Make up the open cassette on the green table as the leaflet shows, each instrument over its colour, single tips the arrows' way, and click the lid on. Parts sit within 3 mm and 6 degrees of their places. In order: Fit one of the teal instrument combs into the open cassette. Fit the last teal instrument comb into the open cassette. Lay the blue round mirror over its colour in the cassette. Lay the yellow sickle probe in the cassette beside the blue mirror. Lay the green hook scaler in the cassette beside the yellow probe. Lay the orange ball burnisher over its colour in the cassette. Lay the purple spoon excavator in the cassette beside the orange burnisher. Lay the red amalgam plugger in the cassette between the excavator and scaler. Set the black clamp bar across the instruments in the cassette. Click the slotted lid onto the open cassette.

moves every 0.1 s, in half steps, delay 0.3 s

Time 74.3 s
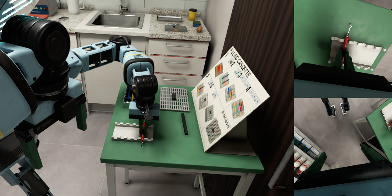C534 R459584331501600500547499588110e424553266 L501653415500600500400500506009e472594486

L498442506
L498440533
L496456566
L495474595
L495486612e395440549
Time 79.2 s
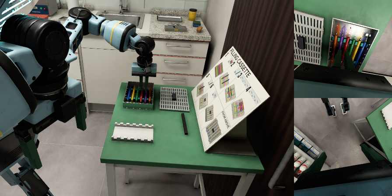C534 R459584331501600500547499588110e424552266 L504642475500600500400500505011e432572500

L581502416
L582508419500498500500
L581514420500498500500
L575514424500498500500
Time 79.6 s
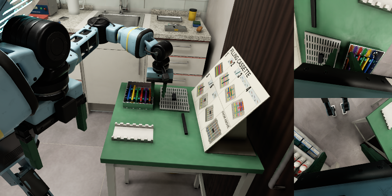C534 R459584331501600500547499588110e424553266 L521641458500600500400500504040e454581496

L568512431500498500500
L557512442498498499500
L545510456
L531506471
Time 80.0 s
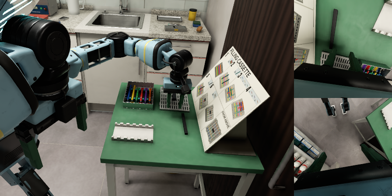C534 R459584331501600500547499588110e424553266 L536643443499600500400499502040e470590488

L520504480
L510504490
hold
hold
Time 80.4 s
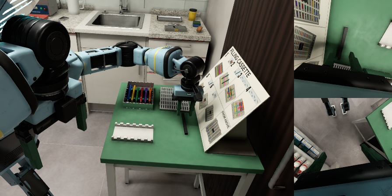C534 R459584331501600500547499588110e424553266 L545645434500600500400500502040e481597478

hold
L499500502500498500500
hold
L500500500
hold
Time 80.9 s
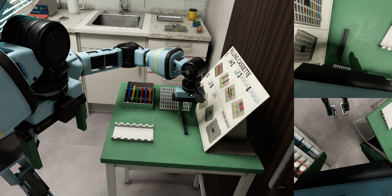C534 R459584331501600500547499588110e424553266 L545646434500600500400500501040e481598478

L500502500500500500486
L500516497
L502532494500502500500
L502540494
L500536497
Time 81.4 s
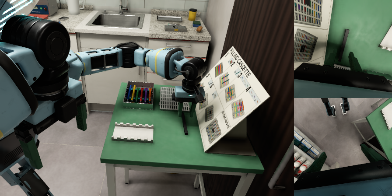C534 R459584331501600500547499588110e424553266 L545647434500600500400500501026e481598478

L498528499
L500520500
hold
L500504500
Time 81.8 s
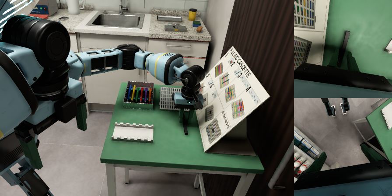C534 R459584331501600500547499588110e424553266 L545654433500600500400500502026e481600477

hold
L500500500500500500474
hold
hold
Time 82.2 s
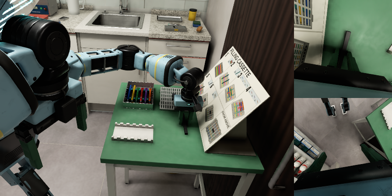C534 R459584331501600500547499588110e424553266 L545656433500600500400500502026e481600477

hold
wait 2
L500470500
L496440502500498500500
L481430516500484503500
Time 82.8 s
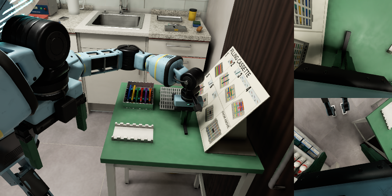C534 R459584331501600500547499588110e424553266 L545656433500600500400500502011e481600477

L462440534498468506500
L442462559493450510500
L426480575491436513500
L415494582492432514500
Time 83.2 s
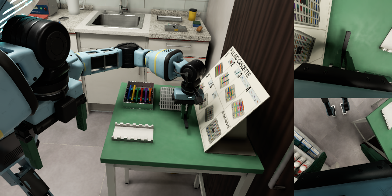C534 R459584331501600500547499588110e424553266 L543644435499600500400499494011e479596480

L414498584493434512500e402440557
L422502577492440511500
L430506568491444509500
L436508564490442507500
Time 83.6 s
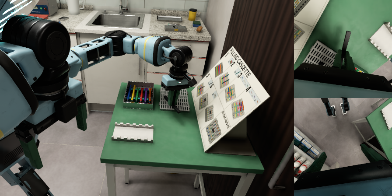C534 R459584331501600500547499588110e424553266 L526641451492599492414489450011e460584494

L441508561486436505500
L442508559485436504500e411470514
L443510558488440503500
L452510552490448503500
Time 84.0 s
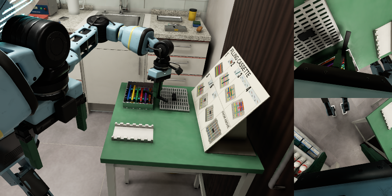C534 R459584331501600500547499588110e424553266 L512642466493598481444480419011e440573499

L462508542492460504500
L473506530493474502500
L481504519497484500500
L491502509500492500500
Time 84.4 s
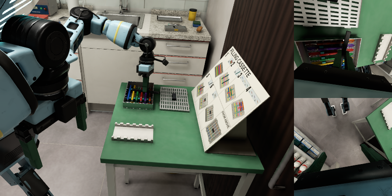C534 R459584331501600500547499588110e424553266 L500644478501596471483472406011e425569500

hold
L500500500500500500500
hold
hold
